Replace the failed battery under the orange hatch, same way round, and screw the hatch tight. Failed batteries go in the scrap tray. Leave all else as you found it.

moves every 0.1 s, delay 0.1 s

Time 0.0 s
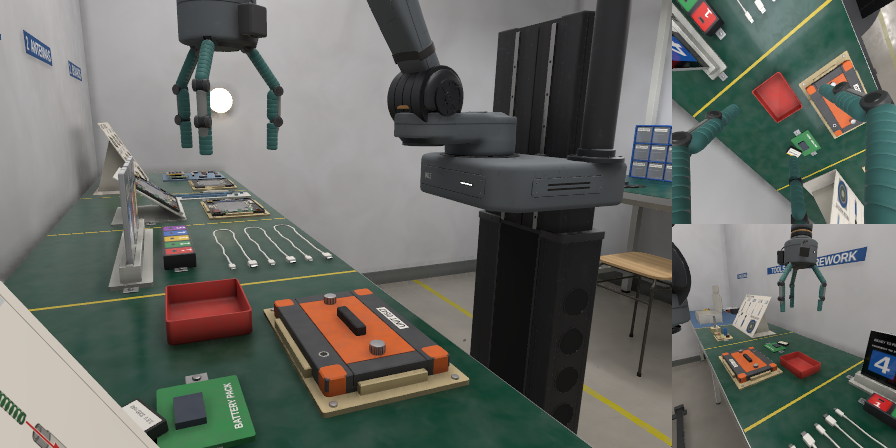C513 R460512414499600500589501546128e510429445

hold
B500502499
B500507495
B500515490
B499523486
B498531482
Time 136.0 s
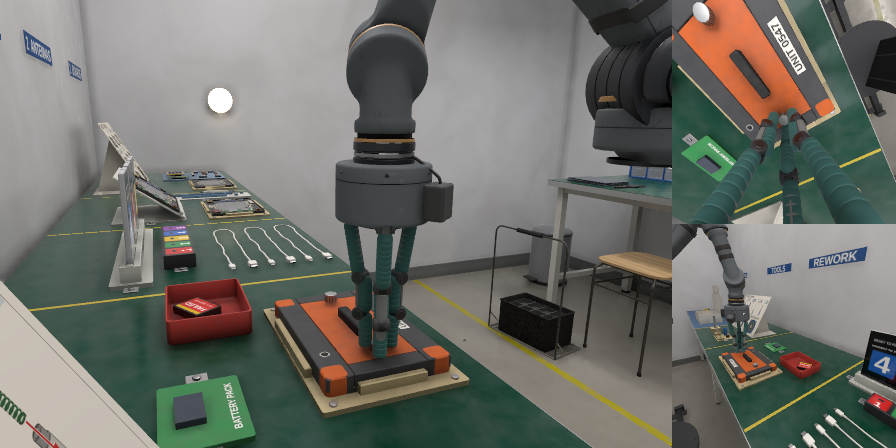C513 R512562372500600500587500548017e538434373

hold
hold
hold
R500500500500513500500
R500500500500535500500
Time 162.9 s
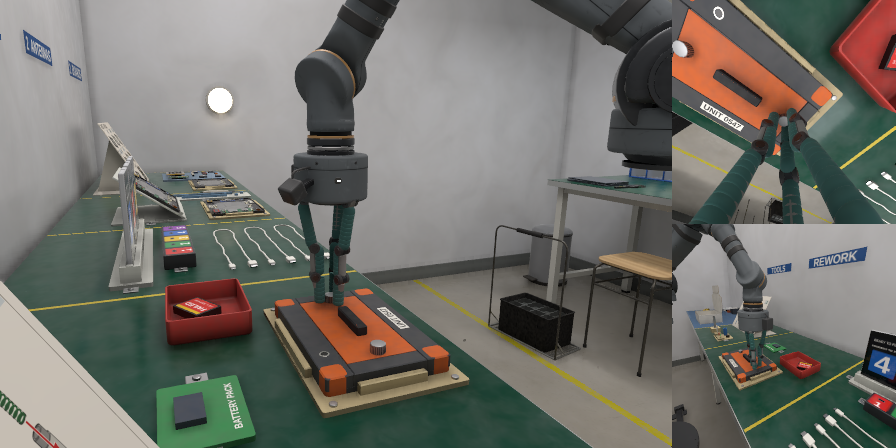C513 R498562409500600500400500502016e533445390

R501499500500555500500
R501499500500555500500
R501499500500555500500
R501499500500555500500
R501499500500555500500
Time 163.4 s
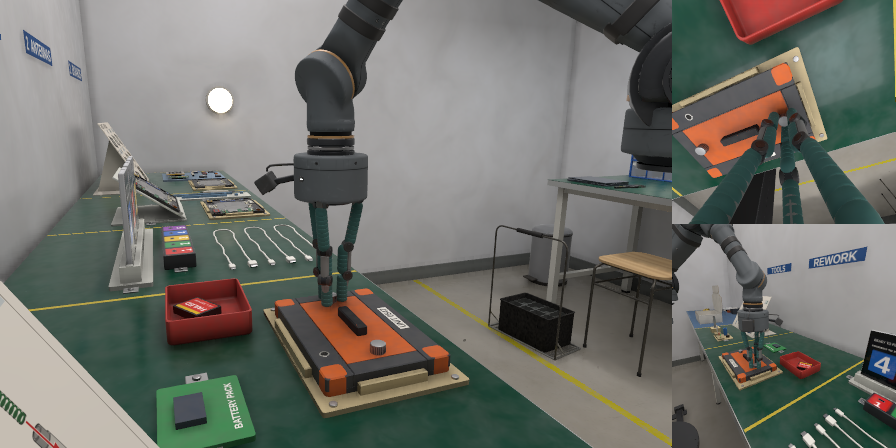C513 R498562409500600500452500588016e534446387

R501499500500555500500
R501499500500543500511
R501499500500521500500
R500499501500505500500
hold
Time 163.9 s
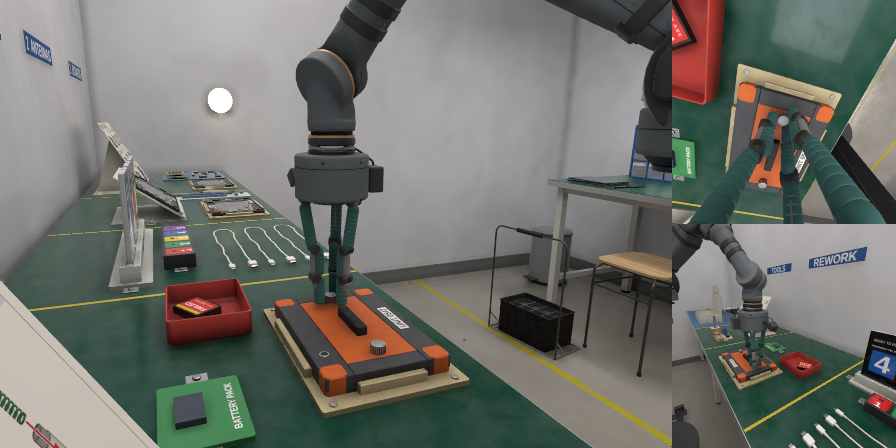C513 R498562409500600500520500598027e534447386

R499500500500487500500
R500500499500465500500
R500500499500450500500
R500500500500445500500
R500501500500445500500
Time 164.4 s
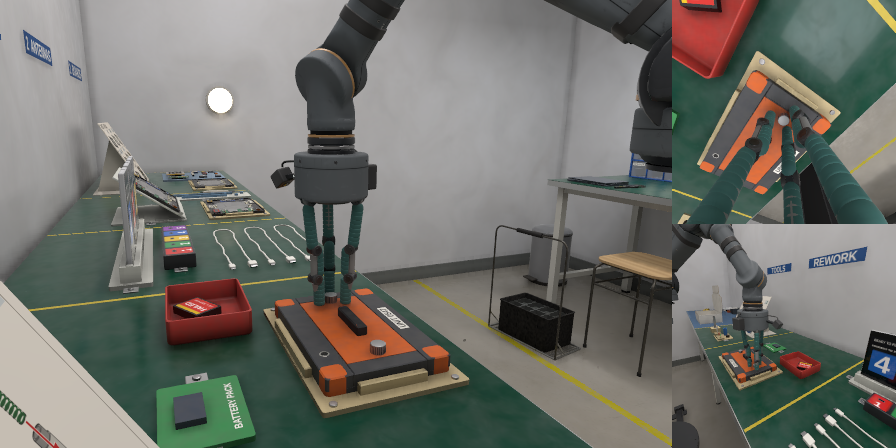C513 R498562409500600500466500594027e534446387

R500500501500445500500
R500500500500445500500
R500500500500445500500
R500500500500445500500
R500500500499444500500
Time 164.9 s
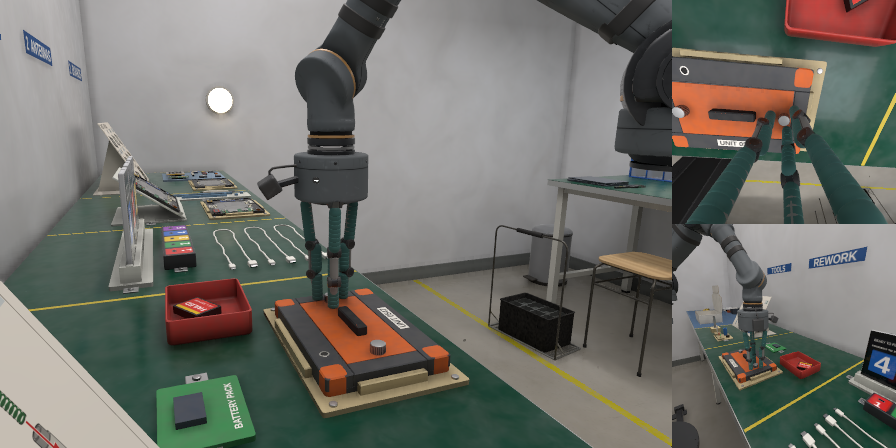C513 R498562409500600500402500517027e533444390

R500500500499445500500
R500500500500445500500
R500500500500445500500
R500500500500444500500
R500500500500445500500
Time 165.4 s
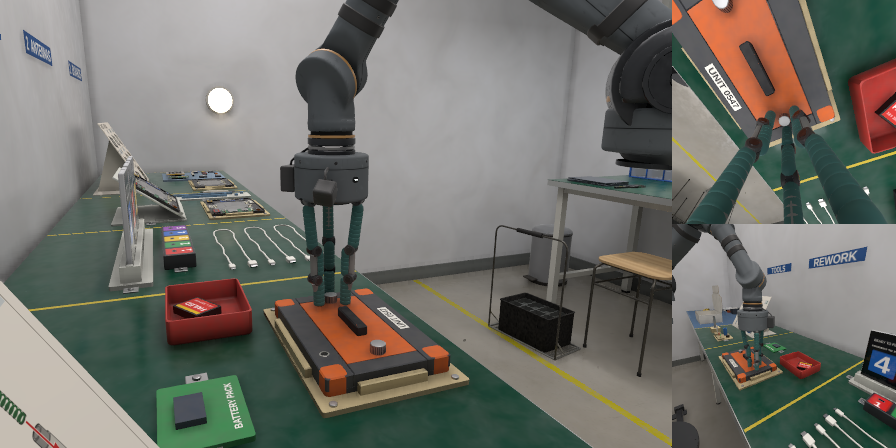C513 R498562409500600500436500423027e533443392

R500500500500445500500
R500500500500445499500
R500500500500445499500
R500500500500445500500
R500500500499445500500
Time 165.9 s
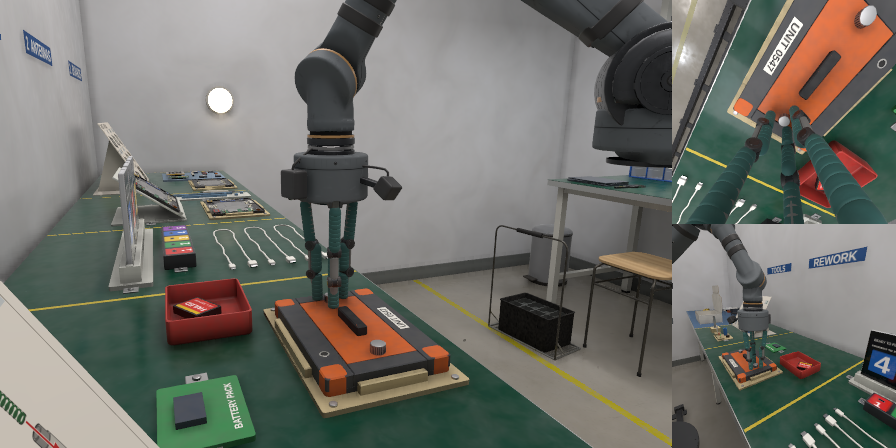C513 R498562409500600500534500406027e533442395

R500500500499445500500
R500500500500445500500
R500500500500445500500
R500500500500445500500
R500500500500458500500
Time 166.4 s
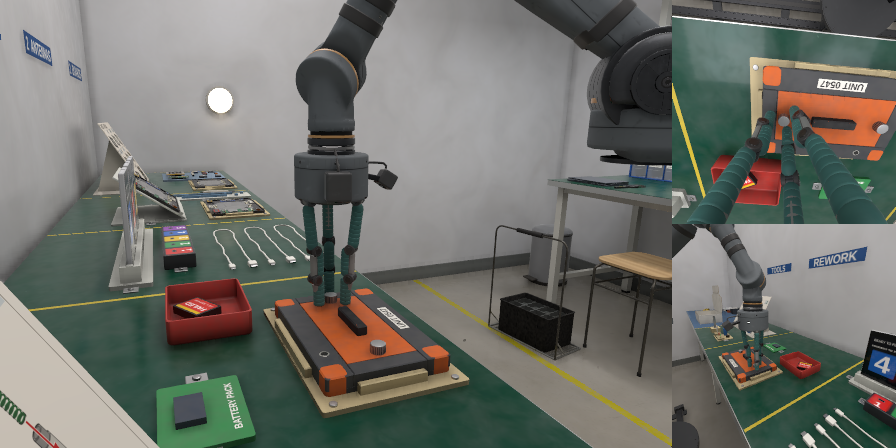C513 R498562409500600500599500483027e534442397

R500500500500480500500
hold
hold
R500500500500500500479
hold
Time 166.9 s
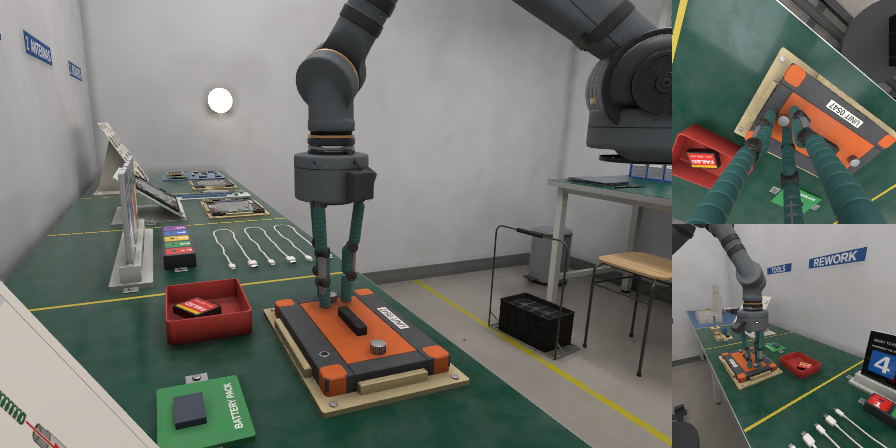C513 R498562409500600500599500511027e534442398

hold
hold
hold
hold
hold
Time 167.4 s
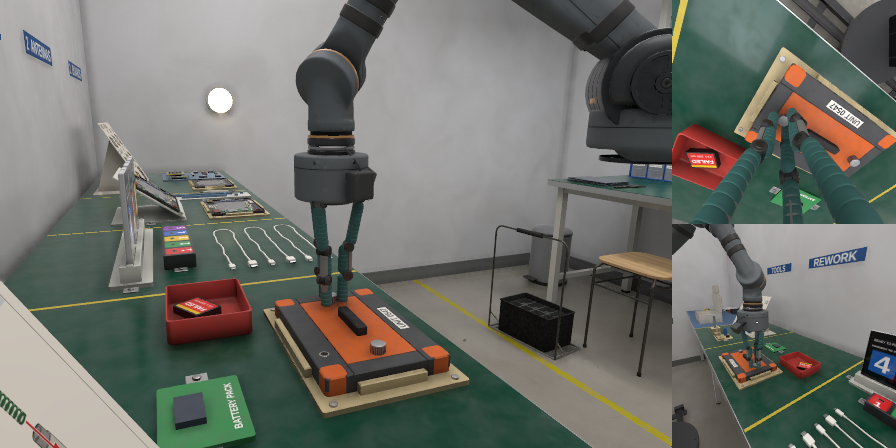C513 R498562409500600500599500512017e534442398

hold
R500500500500513500500
R500500500500535500500
R500500500500550500500
R500500500500555500500
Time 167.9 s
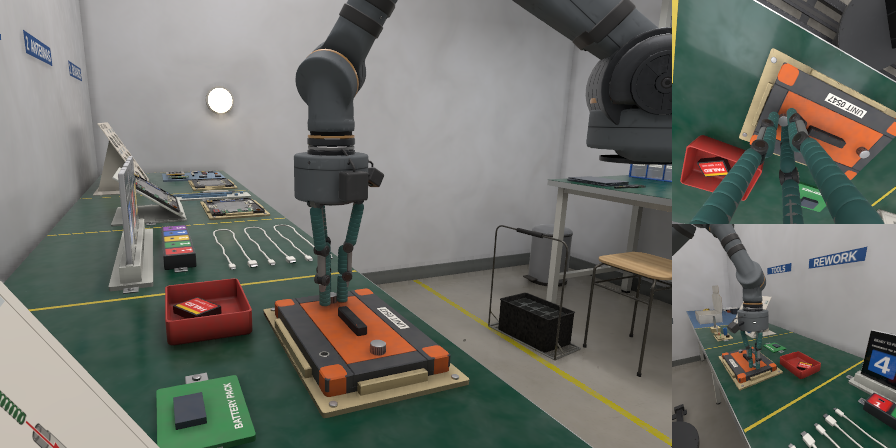C513 R498562409500600500597500477016e533442397

R500500500500555500500
R500499501500555500500
R500499501500556500500
R500499501500555500500
R500499501500555500500
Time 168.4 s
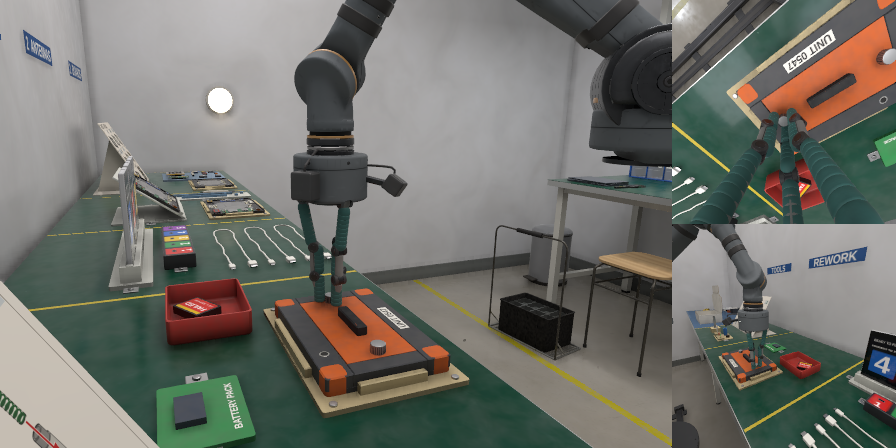C513 R498562409500600500529500404016e533443395

R500499501500555500500
R501499500500555500500e500502492
R501499500500555500500
R501499500501555500500
R501499500501555500500
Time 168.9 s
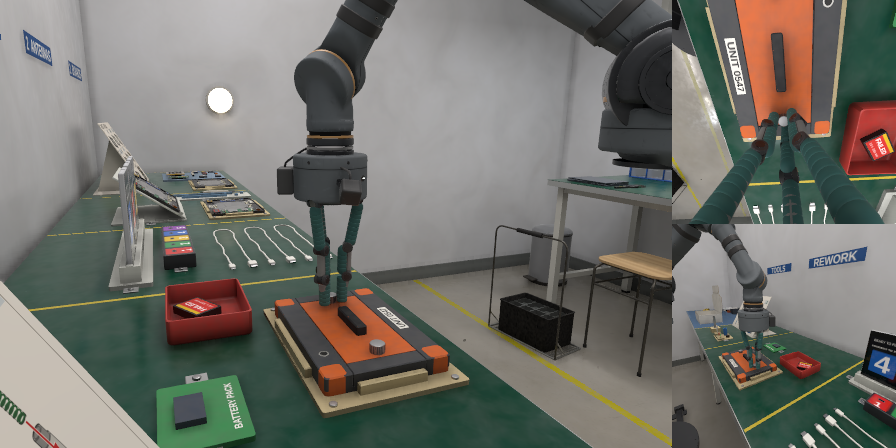C513 R498562409500600499432500427016e533444392

R501499500500556500500
R501499500500556500500
R501499500500555500500
R501499500500555500500
R501499500500555500500
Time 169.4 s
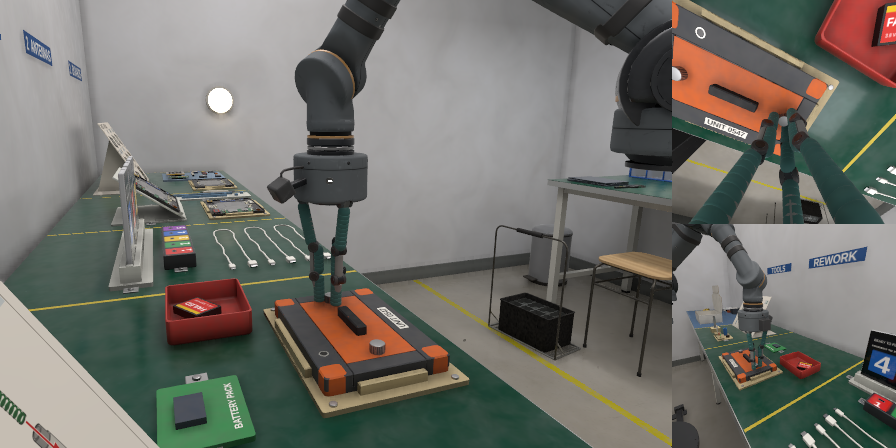C513 R498562409500600499403500523016e533445389

R501499500500555500500
R501499500500555500500
R501499500500555500500
R501499500500555500500
R501499500500556500500
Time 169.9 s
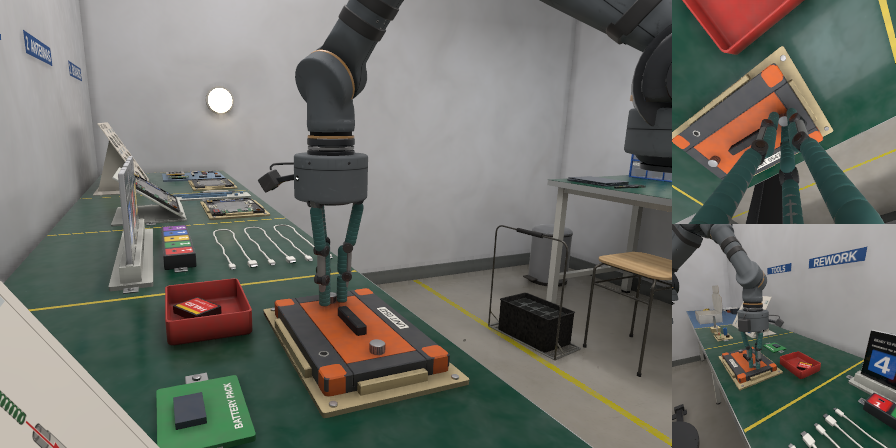C513 R498562409500600500471500596016e534447387

R501499500500543500500
R501499500500520500500
R501499500500505500500
hold
hold
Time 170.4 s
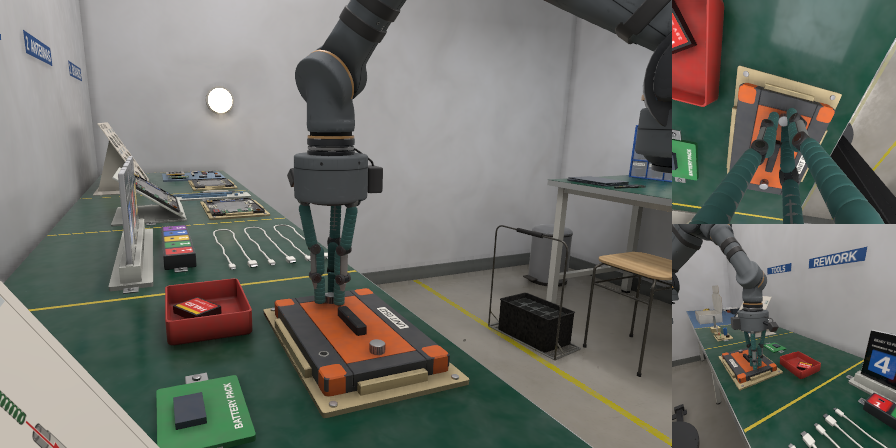C513 R498562409500600500521500598016e534447386

R501499500500499500511
hold
hold
hold
R499500500500487500500
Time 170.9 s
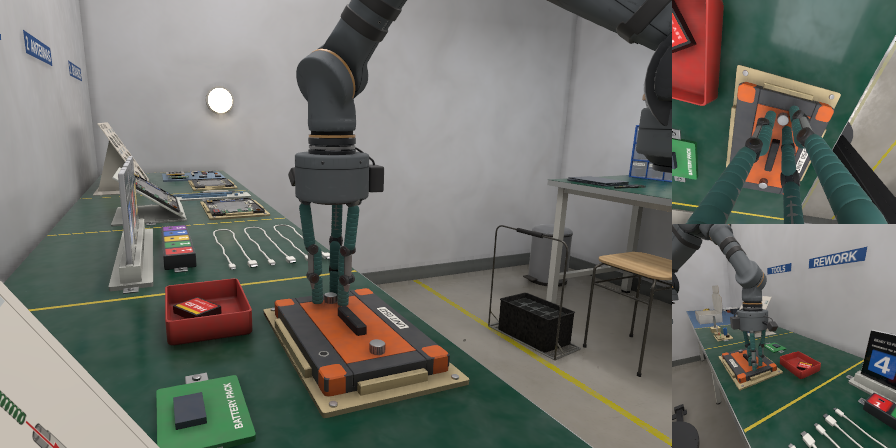C513 R498562409500600500520500598027e534447386

R500500500500465500500
R500500500500450500500
R500500499500446500500
R500500499500445500500
R499500500500445500500
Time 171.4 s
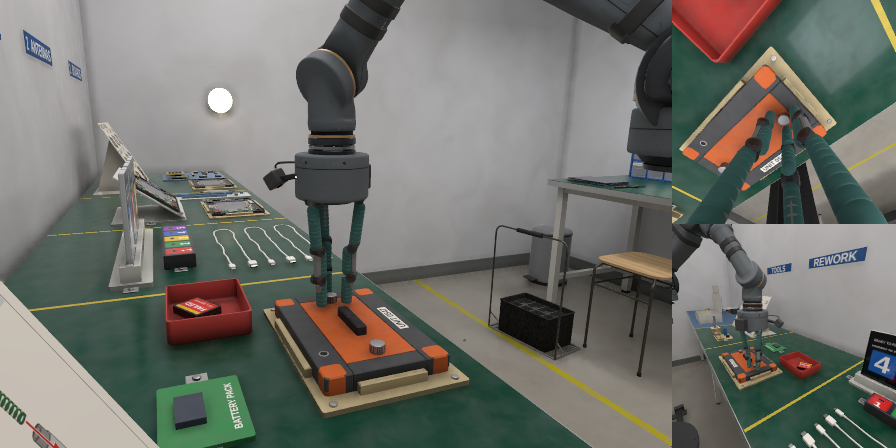C513 R498562409500600500447500585027e534446388

R500500500500445499500
R500500500500445500500
R500500500499445500500
R500500500499445500500
R500500500500445500500
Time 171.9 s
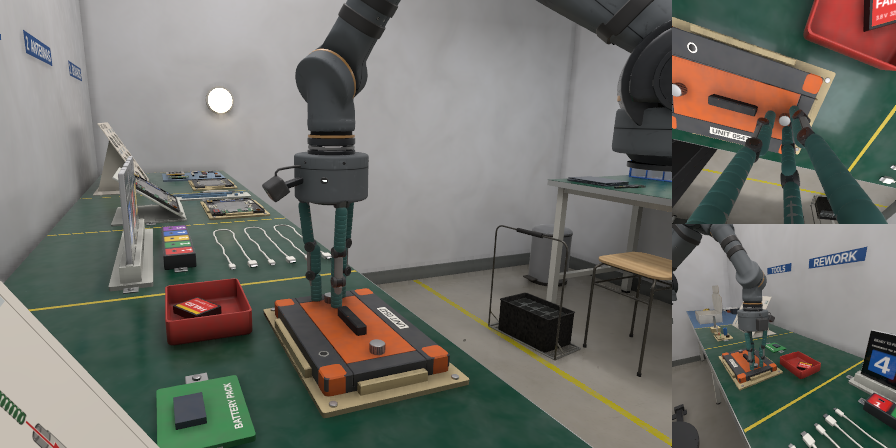C513 R498562409500600500400500496027e533444390

R500500500500445500500
R500500500500445500500
R500500500500445500500
R500500500500445500500
R500500500500445500500
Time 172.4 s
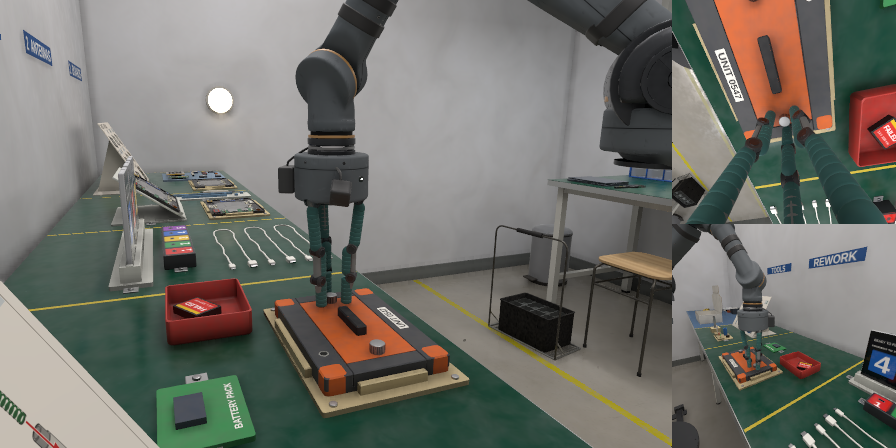C513 R498562409500600500453500412027e533443393

R500500500500445499500
R500500500500445499500
R500500500499445500500
R500500500499445500500
R500500501500445500500
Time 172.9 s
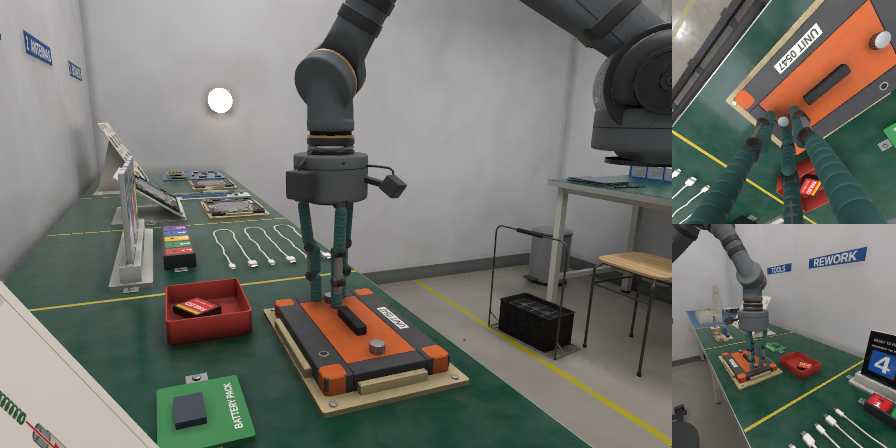C513 R498562409500600500553500415027e533442395

R500500500500445500500
R500500500500445500500
R500500500500445500500
R500500500500457500500
R500500500500480500500
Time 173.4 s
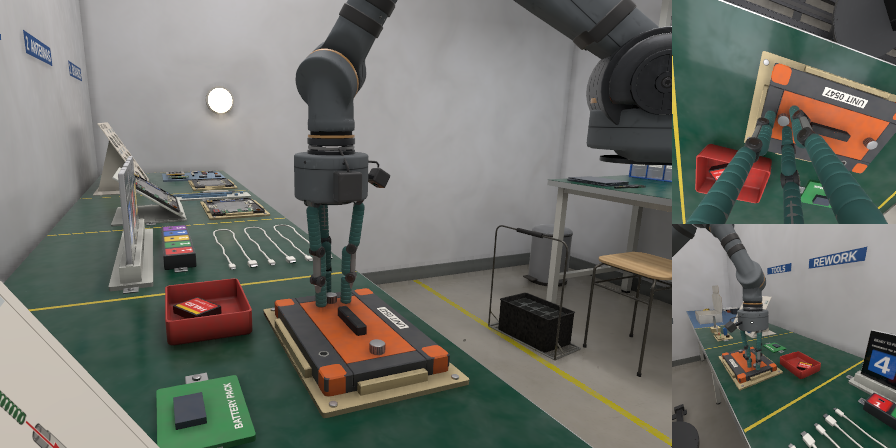C513 R498562409500600500600500501027e534442398

hold
hold
R500500500500500500479
hold
hold
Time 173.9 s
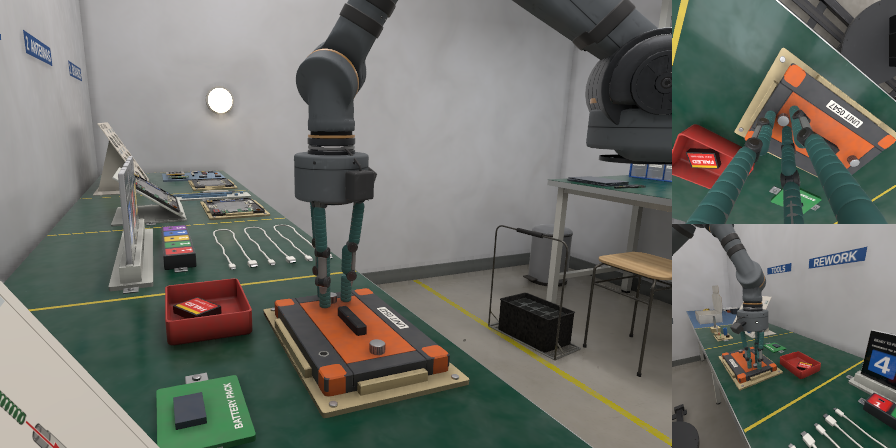C513 R498562409500600500599500512022e534442398

hold
hold
hold
hold
hold
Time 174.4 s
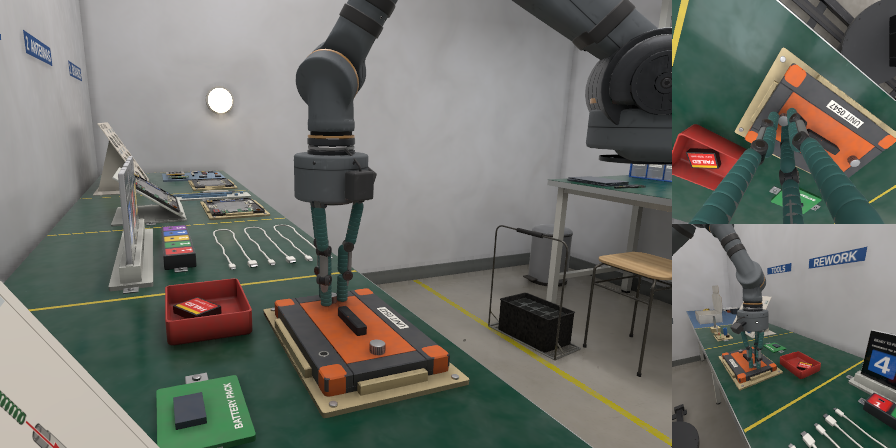C513 R498562409500600500599500511016e534442398

R500500500500513500500
R500500500500535500500
R500500500500550500500
R500500500500554500500
R500500500500555500500
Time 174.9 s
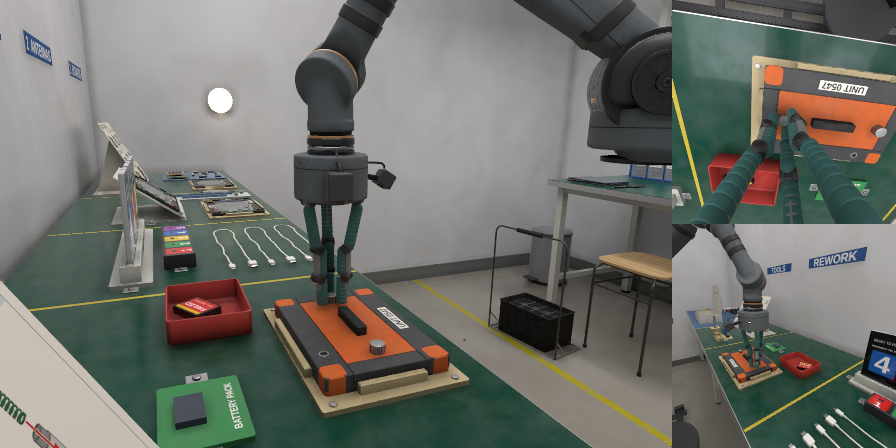C513 R498562409500600500586500448016e533442396

R500499500500555500500
R500499500500555500500
R500499500500555500500
R501499500500555500500
R501499500500555501500
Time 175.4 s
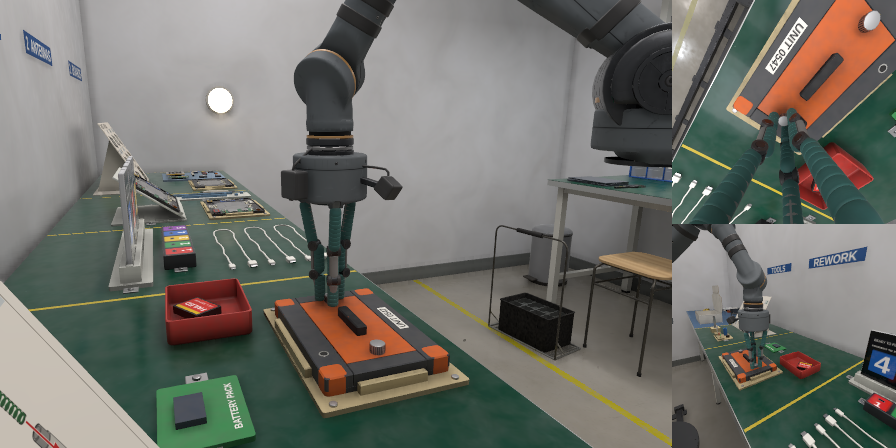C513 R498562409500600500498500400016e533443394

R501499500500556500500
R501499500500555500500e500503492
R501499500500555500500
R501499500500555500500
R501499500500555500500
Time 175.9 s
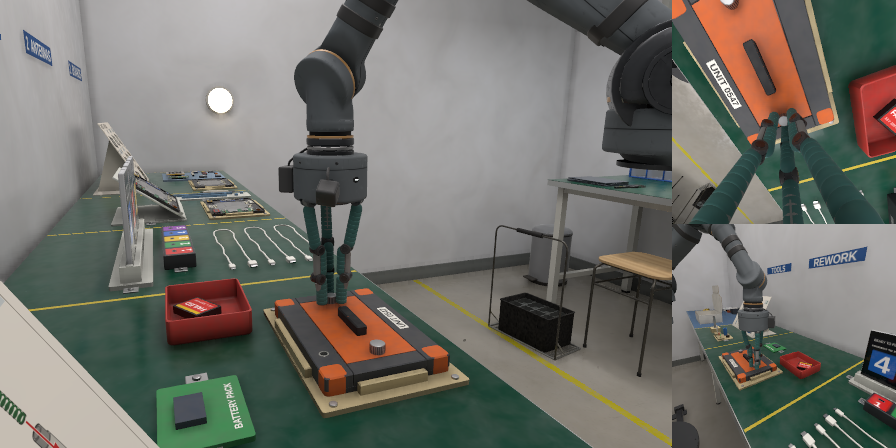C513 R498562409500600500413500451016e533444391

R501499500500556500500
R501499500500556500500
R501499500500555500500
R501499500500555500500
R501499500500555500500
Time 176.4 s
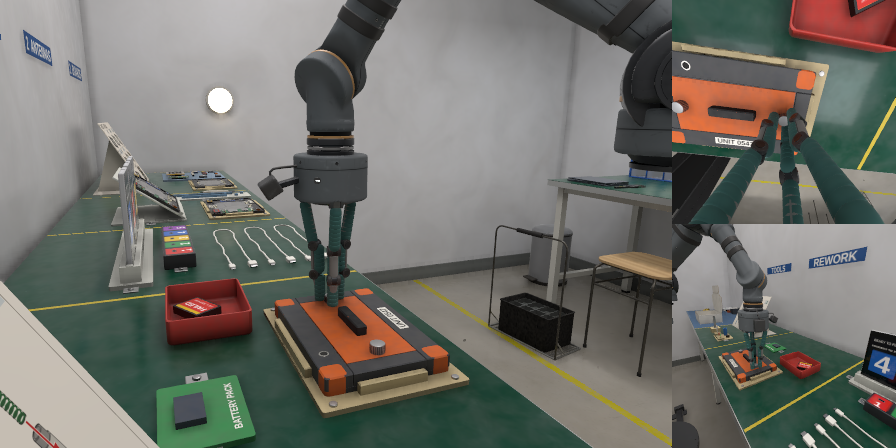C513 R498562409500600500414500552016e533445389

R501499500500555500500
R501499500500555500500
R501499500500555500500
R501499500500555500500
R501499500500543500511
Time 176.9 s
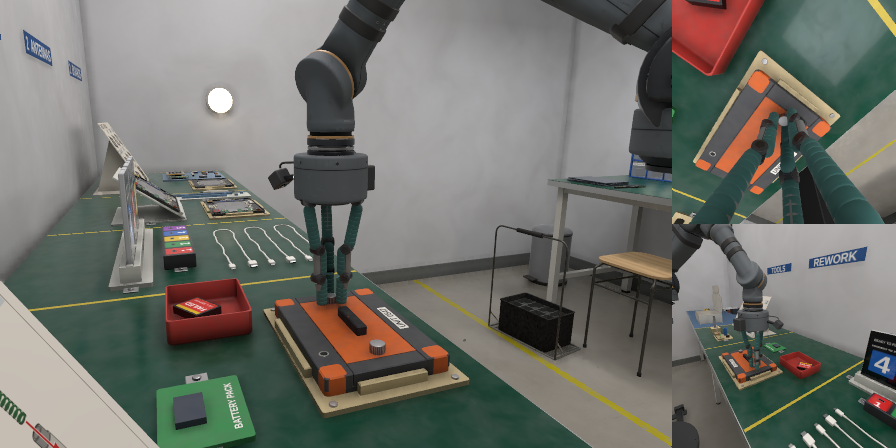C513 R498562409500600500502500600016e534447386

R501499500500521500500
hold
hold
hold
hold
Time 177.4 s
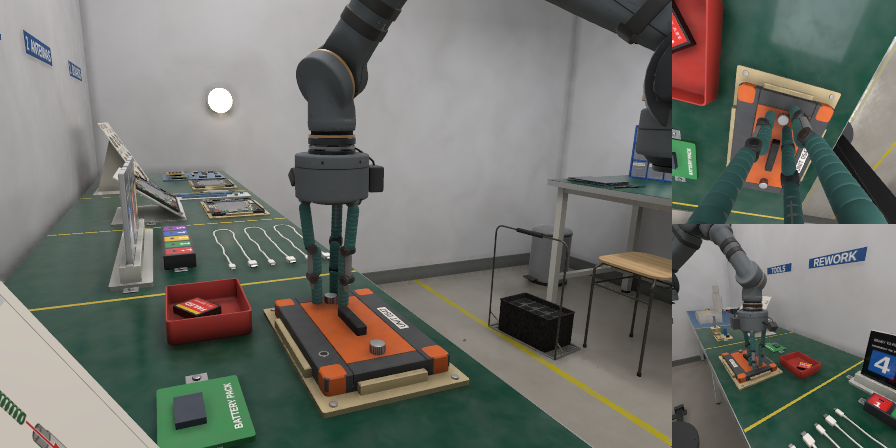C513 R498562409500600500520500598027e534447386

R500500500500487500500
R500500500500465500500
R499500500500450500500
R499500500500446500500
R500500499500445500500
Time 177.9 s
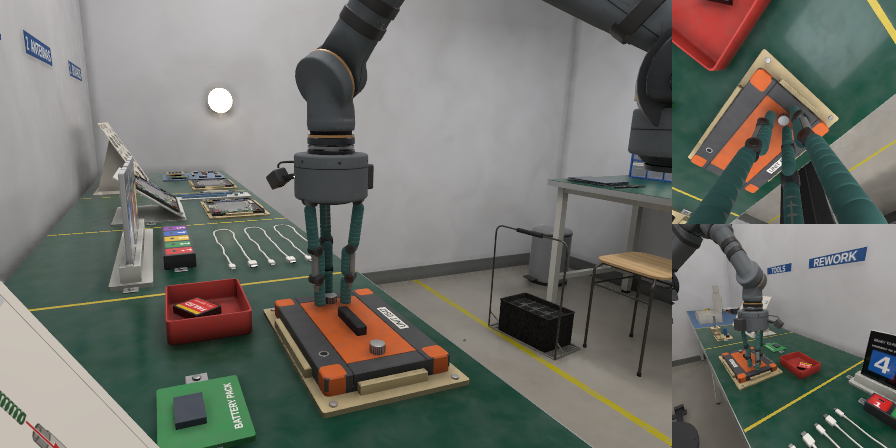C513 R498562409500600500456500590027e534446387

R500500500500445500500
R500500500500445500500
R500500500500444500500
R500500500500444500500
R500500500500445500500
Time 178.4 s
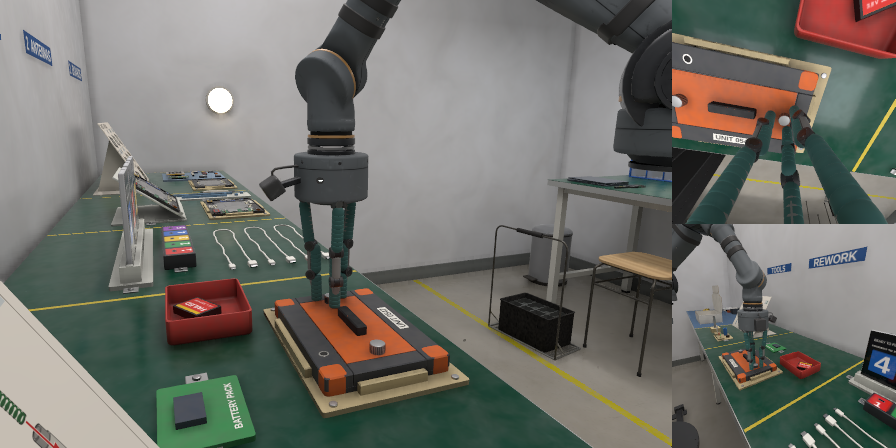C513 R498562409500600500400500506027e533444390

R500500500499446499500
R500500500500445499500
R500500501500444500500
R500500500499445500500
R500500500499445500500
